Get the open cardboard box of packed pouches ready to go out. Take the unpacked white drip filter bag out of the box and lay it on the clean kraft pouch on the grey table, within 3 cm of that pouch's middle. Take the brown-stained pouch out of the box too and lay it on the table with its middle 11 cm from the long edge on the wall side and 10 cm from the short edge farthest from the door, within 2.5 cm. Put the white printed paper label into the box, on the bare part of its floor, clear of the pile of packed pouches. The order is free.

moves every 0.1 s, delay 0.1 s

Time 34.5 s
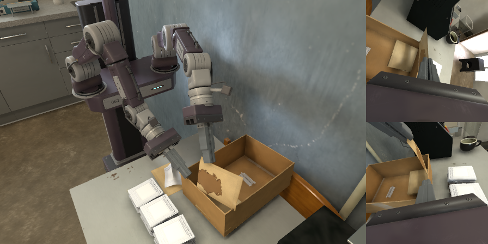C539 R501651373561543434427499432000e436568443 L515624364511572432427459445001e492578473

L495488510
L498495505501500500500
L500500501
hold
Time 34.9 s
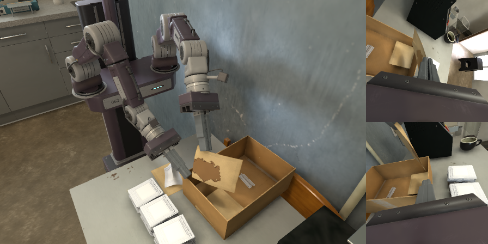C539 R502651373561543434427499432000e436568443 L513619368511573432427459444001e490571476

L500500501
hold
hold
hold
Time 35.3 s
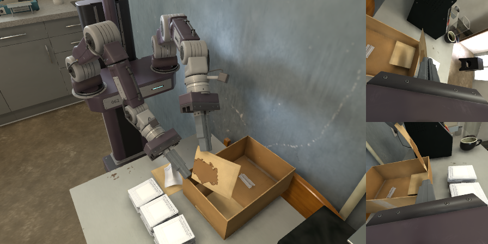C539 R502651372561543434427499432000e436568443 L513619368511573433428460444001e490572476

hold
hold
hold
hold
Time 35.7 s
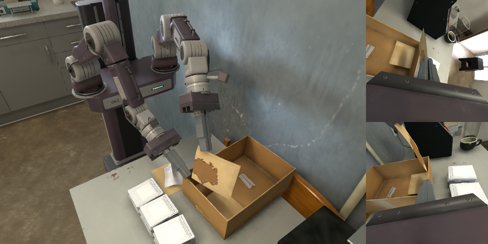C539 R502651372561543434427499432000e436568443 L513619368511573433428460444001e490572476

hold
hold
hold
hold
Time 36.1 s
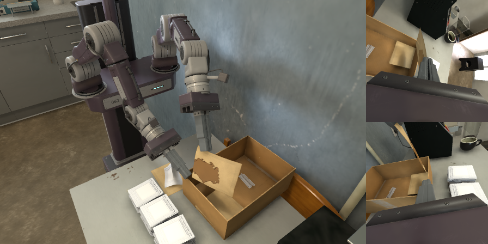C539 R502651372561543434427499432000e436568443 L513619368511573433428460444001e490572476

hold
hold
hold
hold
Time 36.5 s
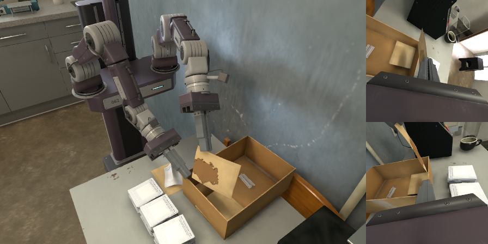C539 R502651372561543434427499432000e436568443 L513619368511573433428460444001e490572476

hold
R486490499502502501500 L498499514503500499500
R472481498504504503500 L496498528508499498500
R461479497508506507500 L492495542512499496500
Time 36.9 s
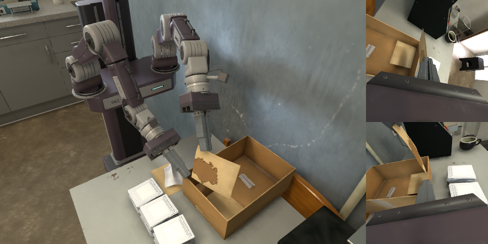C539 R500651372560545434426500432000e435566443 L513619370512574434427461444001e490570477

R456484497512507510512 L491496550515499493500
R457489497513508511500 L491497551516499491500
R460493497514508511526 L492498549516499490500
R463494498515507510500 L492499547516499489500
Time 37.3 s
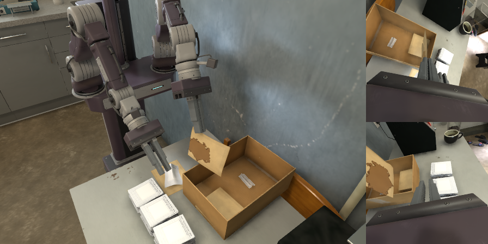C539 R482644371548561437420500440012e424555448 L510618388519584449425479437001e485559486

R462494498515506510525 L493499545516499489500
R460493498515507510500 L493501543516499488500
R457493498515508509520 L494505541515499488500
R456491497514509508500 L495512537515500488500
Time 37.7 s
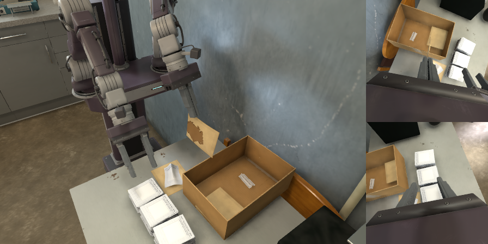C539 R467642370532579448415500447056e417552450 L507618407534589468425505434001e479553492

R456490497512509507503 L495519532516501489500
R464492498507508505500 L496526526517501489500
R474494498503506502500 L497532520516500490500
R486496499501504501500 L499538514512500493500
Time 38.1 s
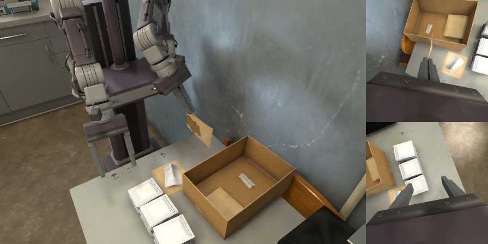C539 R450638369519589459409500458080e412551449 L505626420548587487427531439001e474554491

L500543510507501496500
L500544508503501498500
L499541506
L497536503
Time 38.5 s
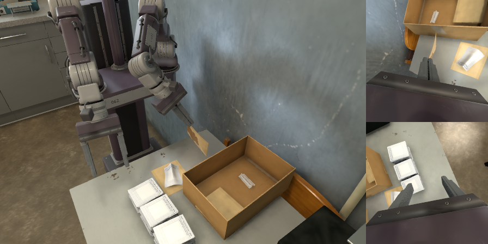C539 R446638368517590459408500461080e411550450 L505643424555584497429544445001e472560484

L495533500
L493532497
L492531495
L492530494
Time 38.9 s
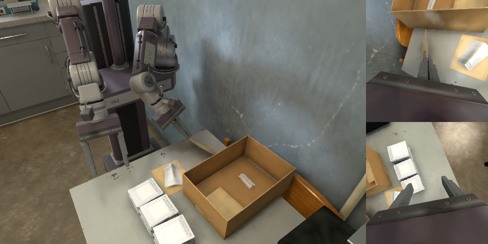C539 R446638368517590459408500461080e411550450 L503659424555584497430544444001e470566479

L491529494
L492525495
L494519497
L497510499
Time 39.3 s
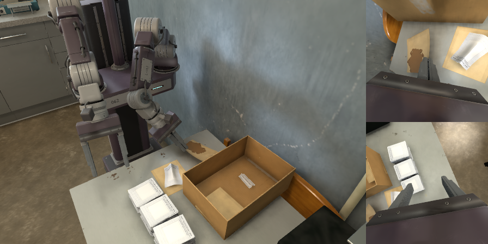C539 R446638368517590459408500461080e411550450 L499671421555584497430544445001e468574473

hold
hold
hold
hold
hold
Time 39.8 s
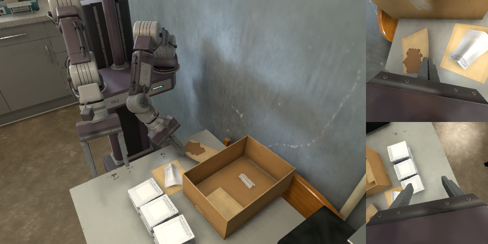C539 R446638368517590459408500461080e411550450 L498674421554584497429544445001e468576472

L501499501
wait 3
L499499500500500500519
L498499499500500500529
L496500498
L495500498
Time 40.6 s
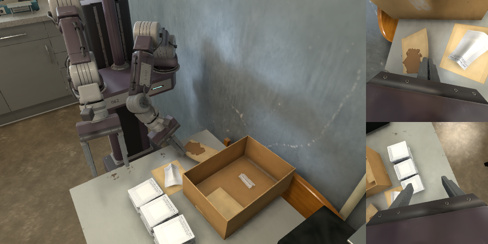C539 R446638368517590459408500461080e411550450 L498674420554584497429544445015e467577472

L493498501
L492494503
L495487503
L499478503500500500512
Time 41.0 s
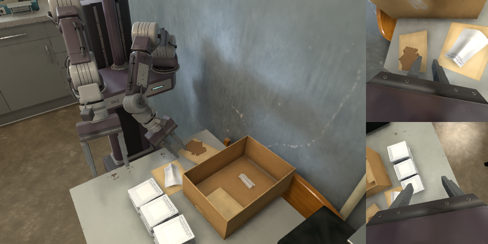C539 R446638368517590459408500461080e411550450 L495673420555584497429544445030e466577472

L502467503
L504459504500499500540
L506457505500499500537
L507459505500500500512
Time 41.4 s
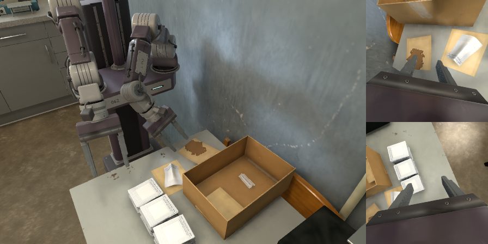C539 R446638368517590459408500461080e411550450 L495660421554584497429544444068e467569477

L505467504
L504477503
L503488502
hold
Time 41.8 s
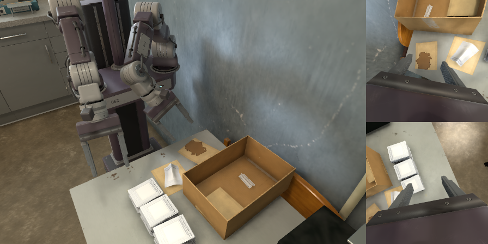C539 R446638368517590459408500461080e411550450 L497646422554584497429544444080e469563482

hold
L500499502
hold
hold
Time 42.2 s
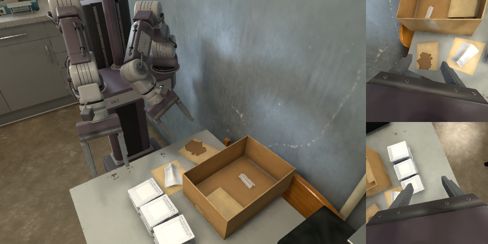C539 R446638368517590459408500461080e411550450 L498645422554584497429544444080e469562482

hold
hold
hold
hold
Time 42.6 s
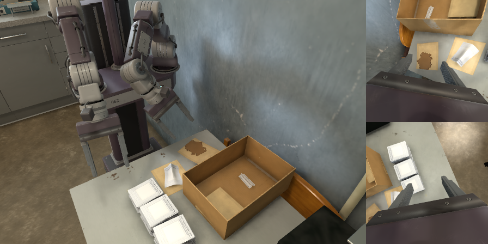C539 R446638368517590459408500461080e411550450 L498645422554584497429544444080e469562482

hold
hold
hold
hold
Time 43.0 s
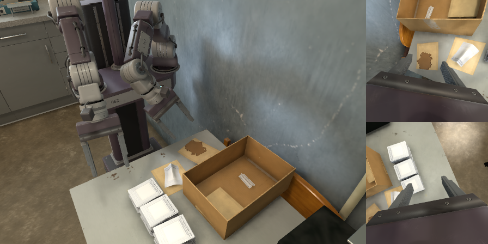C539 R446638368517590459408500461080e411550450 L498645422554584497429544444080e469562482

done
